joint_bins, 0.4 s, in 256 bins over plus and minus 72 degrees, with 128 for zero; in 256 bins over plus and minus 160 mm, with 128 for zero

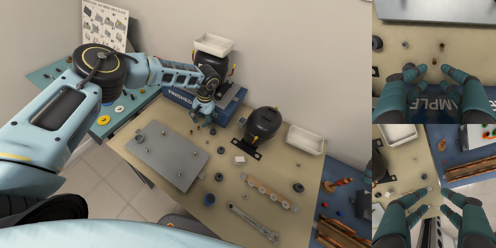R joints 68 104 -54 130 -76 98 -23, 315 -389 1035, 0 1 -100, -62 -79 -1, 24, tips 19 -20 131, 19 20 131, -19 20 131, -19 -20 131. L joints 95 8 -119 66 -73 67 122, 539 40 853, 0 0 -100, 36 93 0, 24, tips 19 20 131, 19 -20 131, -19 -20 132, -19 20 132. Torso joints 688. Base. Camera 125 14 1379, 58 14 -80, 22 -97 0

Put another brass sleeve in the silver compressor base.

128 128 128 128 128 128 128 54 128 128 128 128 128 128 128 128 128 128 128 128 127 127 128 127 128 128 128 55 128 128 128 128 128 128 128 128 128 128 128 128 128 128 128 128
